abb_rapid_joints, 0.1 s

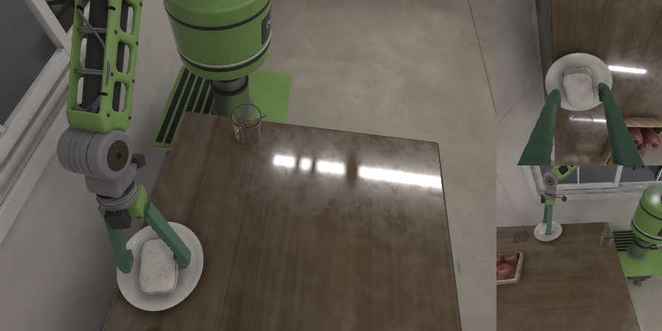R joints 91 62 63 7 40 -20, 81 -809 55, 7 -27 -96, 97 26 0, 104. Torso joints 115. Camera 345 -920 742, -13 48 -87, 98 19 -5
MoveAbsJ [90.9,61.8,63.0,6.6,39.9,-20.2], vmax, fine, tool0;
g_MoveTo 104.0;
Set_torso [114.9];

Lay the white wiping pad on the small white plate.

MoveAbsJ [90.8,58.6,63.9,6.3,42.2,-19.7], vmax, fine, tool0;
